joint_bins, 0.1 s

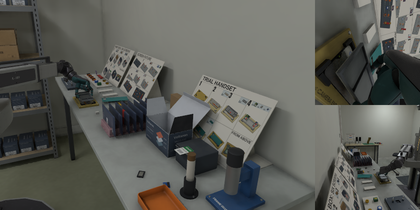R joints -64 86 140 -50 -87 38, 448 476 843, 14 -62 -77, 96 27 -3, 41, tips 15 4 122, 15 88 118, 7 33 70, -8 29 64, -17 31 56. Torso joints 558. Base. Camera 645 -1088 1345, 16 92 -35, 99 -16 2

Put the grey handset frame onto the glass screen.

128 127 129 128 127 127 70 128 128 128 128 128 128 128 128 128 128 128 128 128 128 128 128 128 128 128
